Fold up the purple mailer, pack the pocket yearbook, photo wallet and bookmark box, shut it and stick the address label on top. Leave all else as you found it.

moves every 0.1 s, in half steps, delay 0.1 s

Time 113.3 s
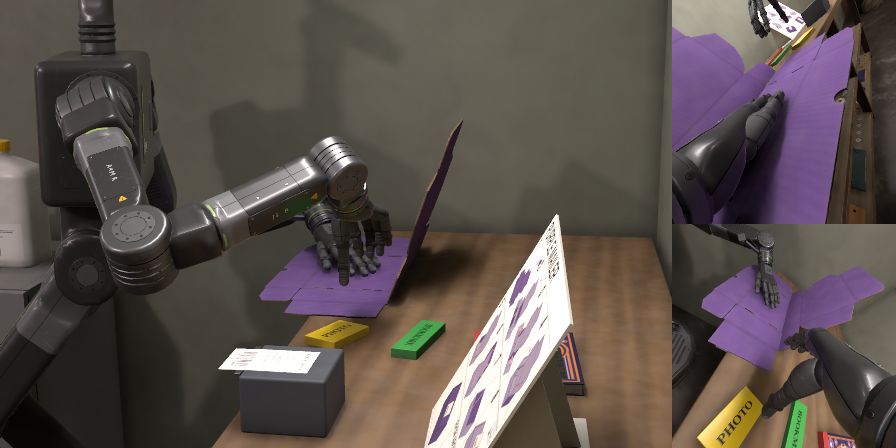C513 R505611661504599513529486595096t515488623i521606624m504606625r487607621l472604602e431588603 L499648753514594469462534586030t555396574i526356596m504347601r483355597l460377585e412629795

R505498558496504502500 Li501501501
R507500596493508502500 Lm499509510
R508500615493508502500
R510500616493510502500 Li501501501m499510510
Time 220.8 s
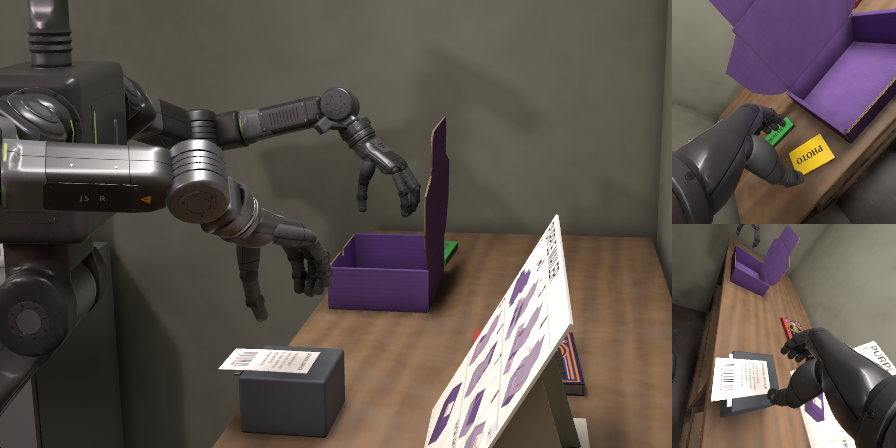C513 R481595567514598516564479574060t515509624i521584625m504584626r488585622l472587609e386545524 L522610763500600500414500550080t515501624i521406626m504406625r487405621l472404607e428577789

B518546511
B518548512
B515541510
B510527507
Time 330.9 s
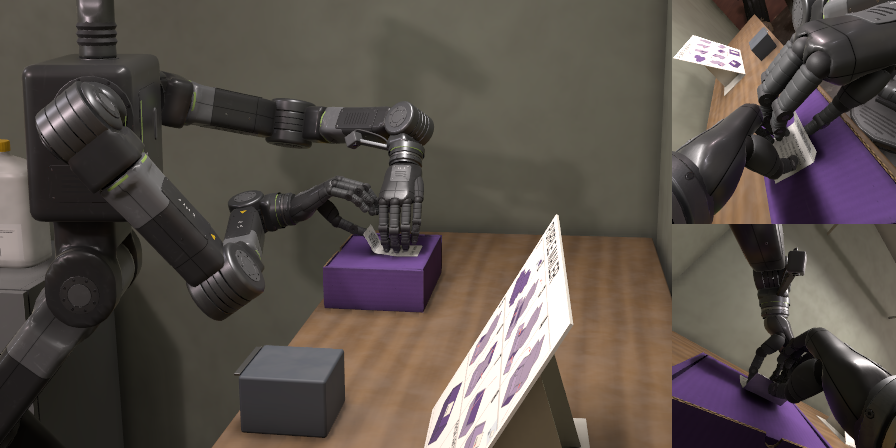C513 R513603714585547477546412488033t515517626i521565625m504565625r488565622l472567609e454614650 L523615711500600499522501598033t516478624i522430625m504429625r488428622l473426609e476571786

R491450499t498521496 Lt499500500i499498501
R495456496t499513496 Li500498501m501500500
R496460499 Lt499501500
R493472500t501515496
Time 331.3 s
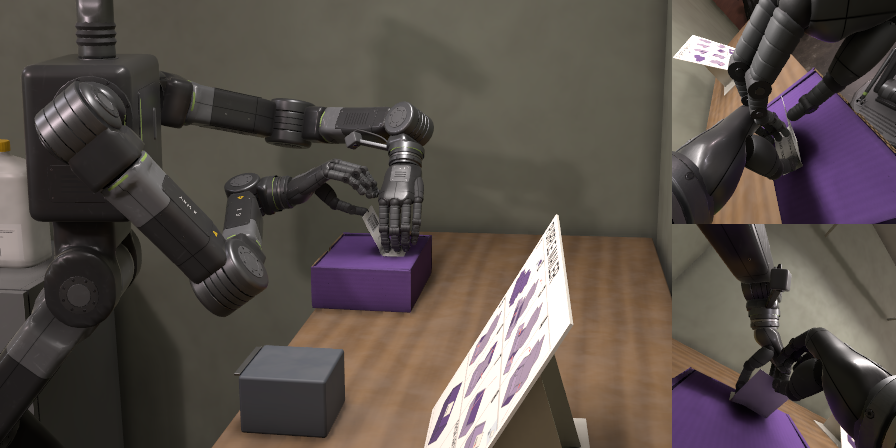C513 R512595714585547477546412488025t513524625i521565626m504565625r488565622l472567609e456613650 L523615711500600499522501598033t516478624i521430625m504430624r488428622l473426609e476571786

Lt499500500m500498502
Rt502518496 Li500497500m500497502
R493488502t502515497
Rt502496501 Li500498500
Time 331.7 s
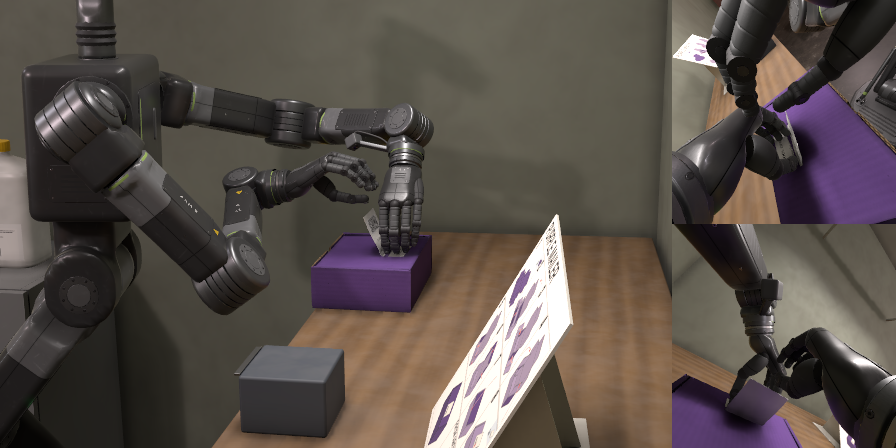C513 R511592714585547477545412488012t514538622i521565626m504565625r488565622l472567609e456612651 L523615711500600500522500598034t515478624i521429625m504429625r488428622l473426609e476571786

Rt501490503
R504502498
R504502498e507494498 Lt499500501i500499501
Rt500498500 Lm499498501
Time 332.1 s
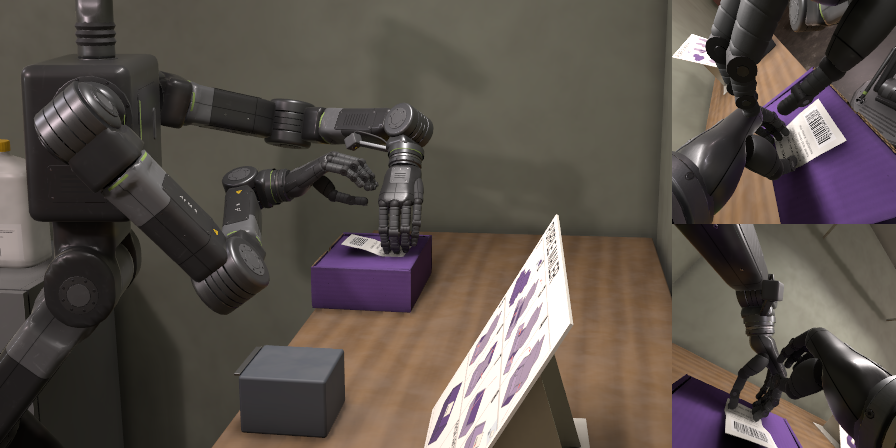C513 R512593714585547477545412488020t515530624i521565626m504565625r488565622l472567609e456612651 L523615711500600500522500598034t515478624i521428625m504429625r488428622l473426609e476571786

hold
hold
hold
R488496462 Lt499501500i500499500
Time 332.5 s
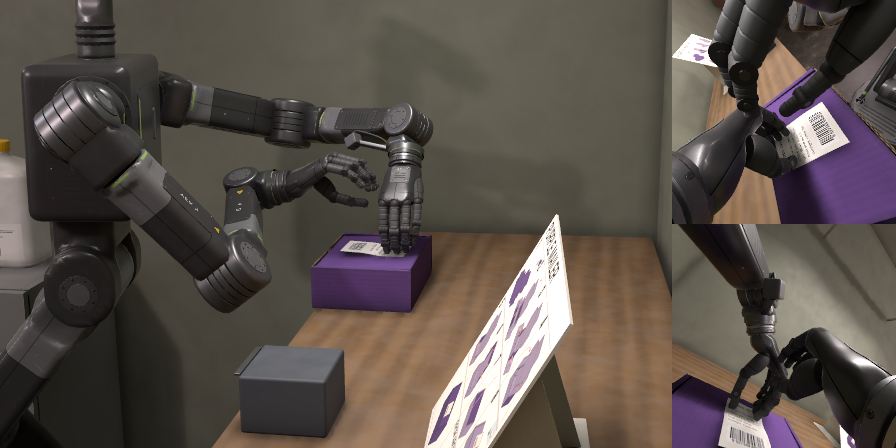C513 R512593714585547477545412488021t515529624i521565626m504565625r488565622l472567609e457611651 L523615711500600500522500598034t515477625i521429626m504429625r488428622l473426609e476571786

R476496428502498501500e481526434 L496510499
R468496405500496503500e452546420 L488490496500498500500
R466494404e441546422 L476472495500496500500m500499501
R465492398500500503500 L454470501
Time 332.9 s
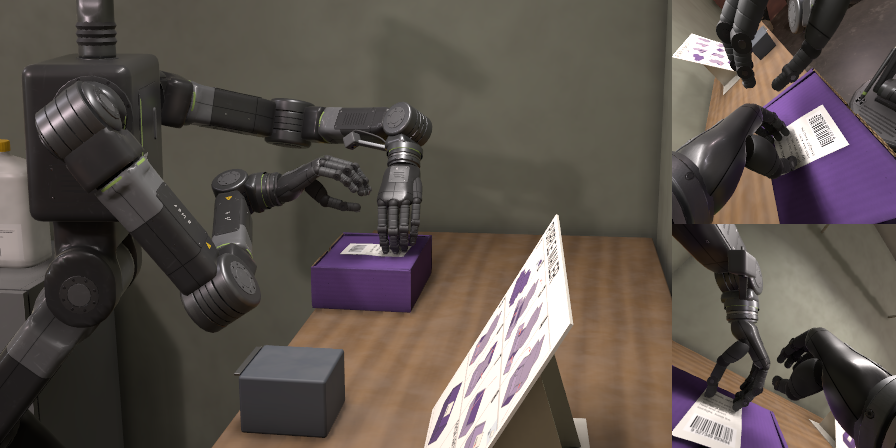C513 R507592701585548479547413488021t515529624i521565626m504565625r488565622l472567609e453616641 L522615711500600500521500598035t514478625i521428626m503428626r488428622l473426609e476571787

R467490392502500507500 L440486511t501500500i500501500m501501500
R471490387503500510500e458510405 L451508509m501501499
R473490391503500510500e448510412 L475516504
R483492425e461508445 L491520499
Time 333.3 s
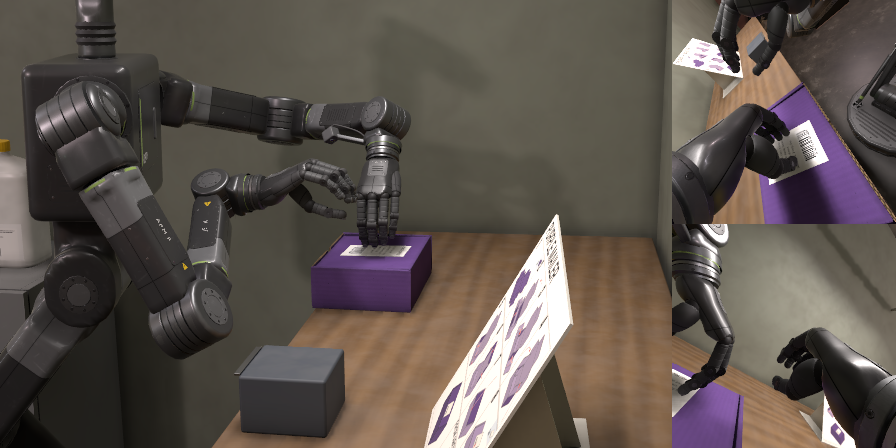C513 R501591680583553481551415488021t515529624i521565626m504565625r488565622l472567609e444620623 L513613713501600500520500598034t515478625i521429626m504428626r488428622l473426609e472570794

R492496467e484504478 L494516498
Re498500499 L492494501
L485472507
L469472509e488482523
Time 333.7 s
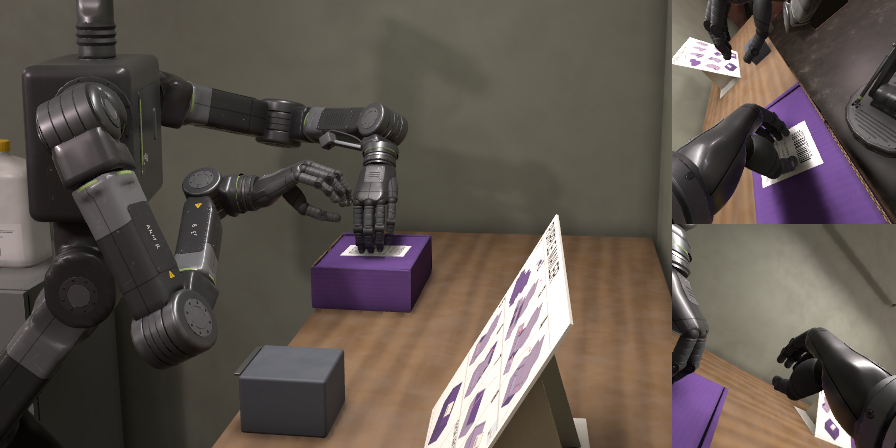C513 R500590673582554481553416487021t515529624i521565626m504565625r488565622l472567609e439621616 L512614713500600500520500598034t515478625i521429626m504428625r488428622l473426609e471572794

L453490510
L461508506
L479516502
L494520501
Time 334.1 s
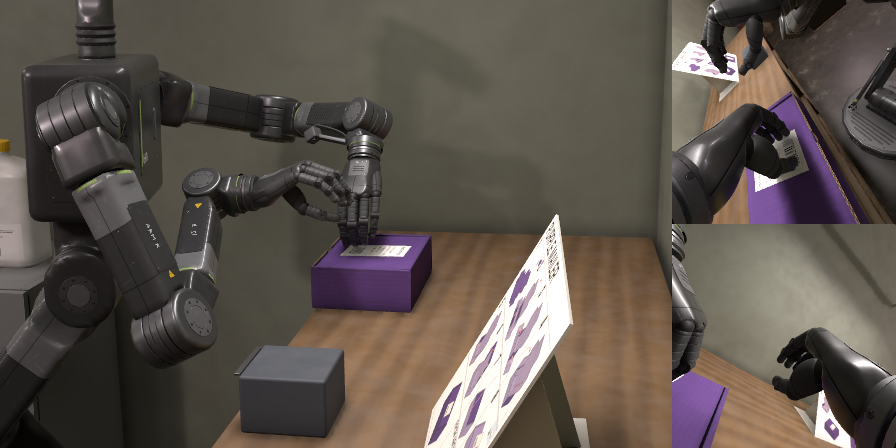C513 R499590674582554481552416487021t515529624i521565626m504565625r488565622l472567609e439621616 L505613715500600500520500598034t515478625i521429626m504428625r488428622l473426609e468570799

L496520499
hold
L498504499
hold
hold
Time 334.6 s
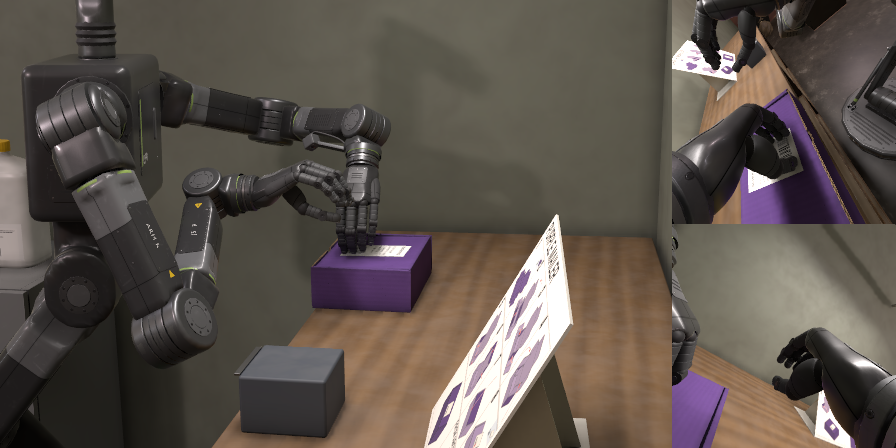C513 R500590674582554481552416487021t515529624i521565626m504565625r488565622l472567609e439621616 L504616715500600500520500598035t515478625i521429626m504428625r488428622l473426609e467571799

Lt500499499
Rt500497500i500503500m500503500r500503500l500503500 L500498497m499501500
Rt500491500i500508500m500509500r500509500l500508500 L502468497
Rt500486500i500513500m500514500r500514500l500513500 L506436502i500500499
Rt500483500i500517500m500517500r500516500l501514500 L513424529497492500500
Rr500512500l501509500 L521436563494484501500t500501501
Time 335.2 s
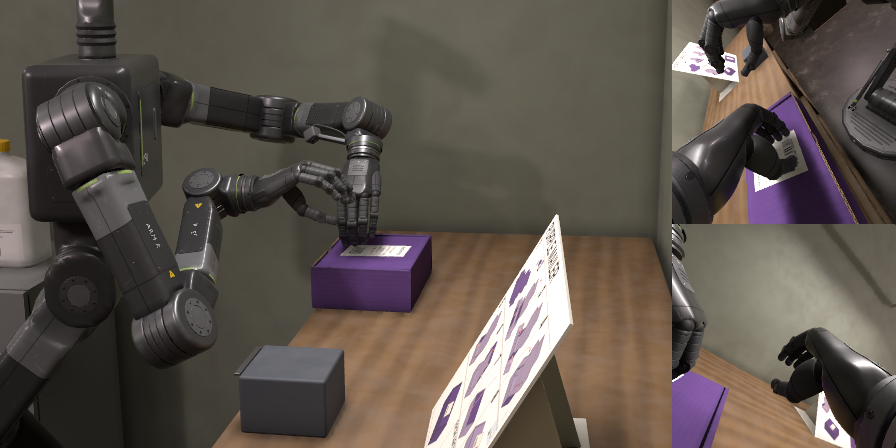C513 R500590674582554480552416487036t515522624i521572626m504573626r488573622l472575609e439621616 L505610715500600500520500598033t515477624i521429626m503429625r488428622l473426609e468569799

Rl501505500 L528448587492480501500e458472551
Rl500504500 L531454597492478501500i500500501
L530460601492476501500
L527470602490474500500
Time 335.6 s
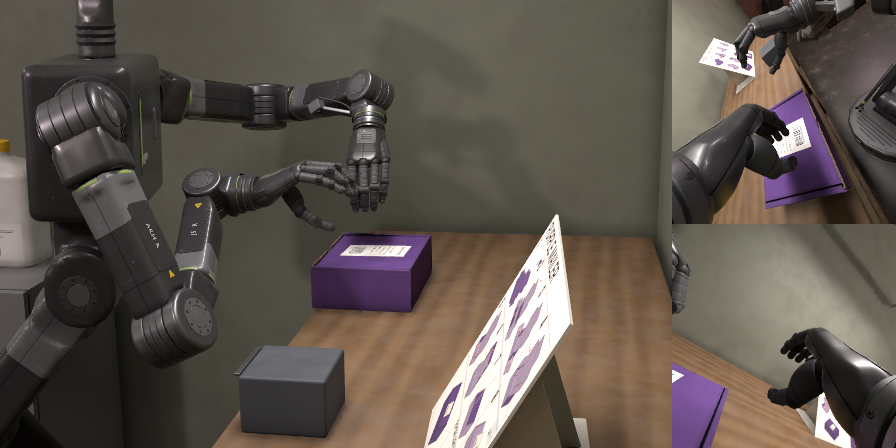C513 R500590674582554481552416487060t515510624i521584626m504584626r488585622l473585610e439621616 L510599730500600495508505600034t515478625i521429625m503429625r488428622l473426609e461564808

L526476603490472500500
L525482605490470500500
L524484606490468497500
L521486600490470497500e450484531
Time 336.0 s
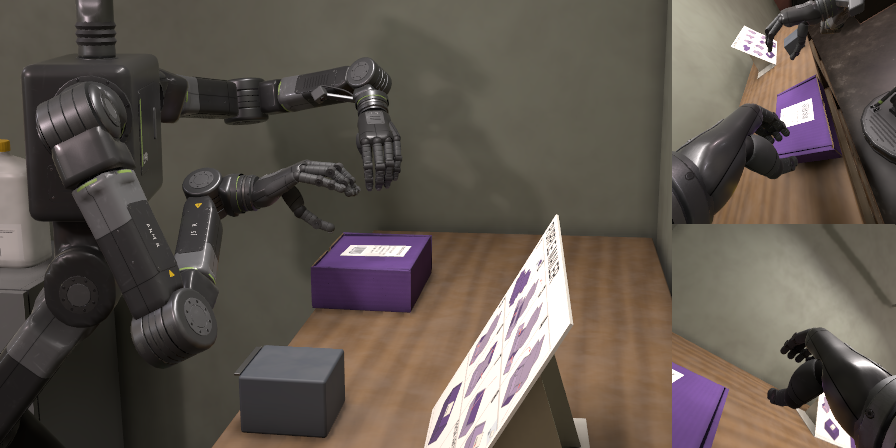C513 R500590674582554481552416487060t515509624i521585626m504585625r488585622l473587609e439621616 L516594750501599488489512599034t515478625i521429626m503429625r488428622l473426609e450562817

L513490567494480498500
Lm501499500
hold
L501498496
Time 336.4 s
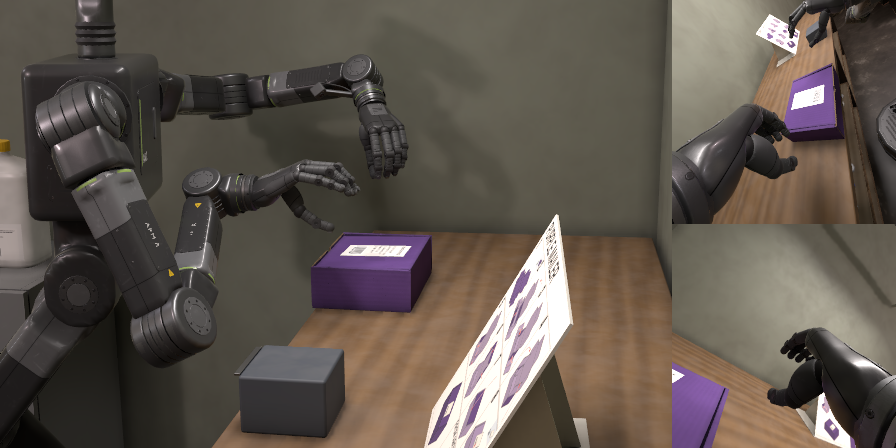C513 R499590674582554480552416487060t515509624i521585626m504585625r488585622l473587609e439621616 L519592765505598483475518595034t515478625i521429626m504429625r488428622l473426609e442560821

hold
hold
hold
hold
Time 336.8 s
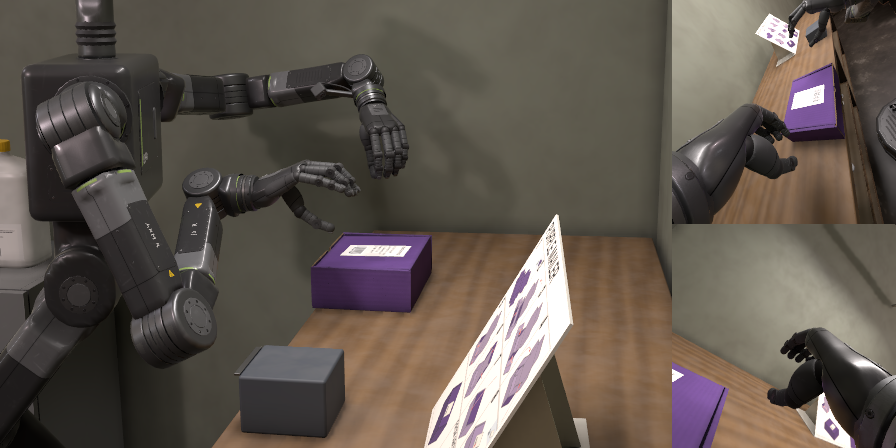C513 R500590674582554481552416487060t515509624i521585626m504585625r488585622l473587609e439621616 L519592764505598483475517595034t515478625i521429626m504428625r488428622l473426609e443560821

hold
hold
hold
hold
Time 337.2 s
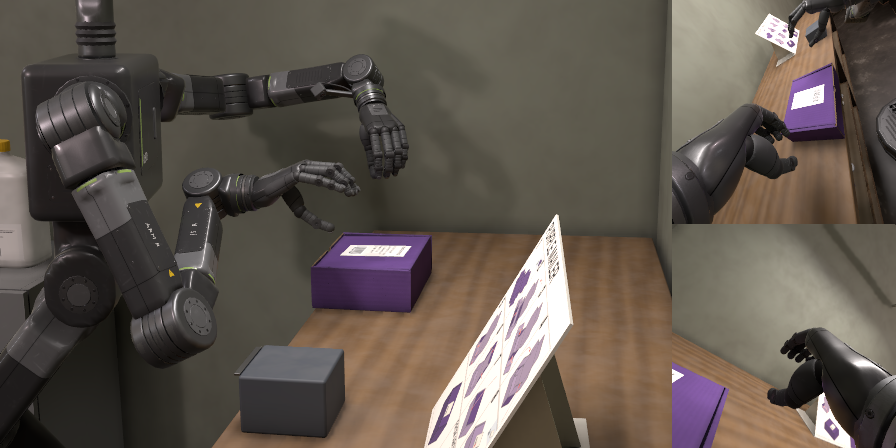C513 R500590674582554481552416487060t515509624i521585626m504585625r488585622l473587609e439621616 L519592764505599483475517595034t515478625i521429626m504428625r488428622l473426609e443560821

hold
hold
hold
hold
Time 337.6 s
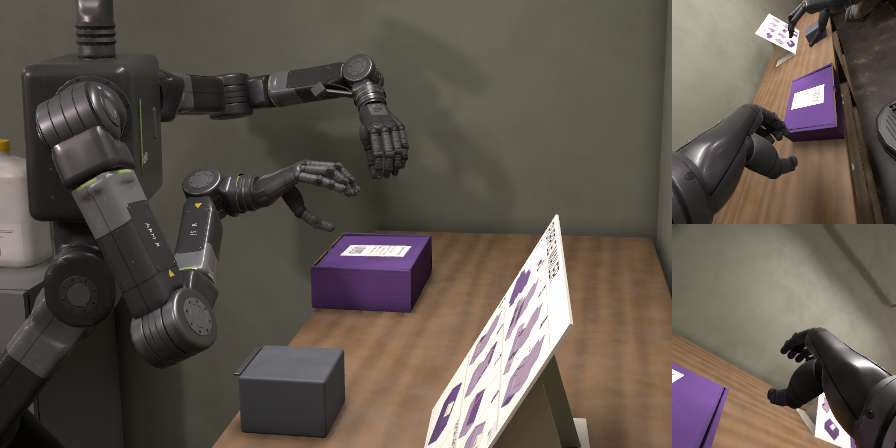C513 R500590674582554480552416487060t515509624i521585626m504585625r488585622l473587609e439621616 L519592764505599483475517595034t515478625i521429626m504428625r488428622l473426609e443560821

done
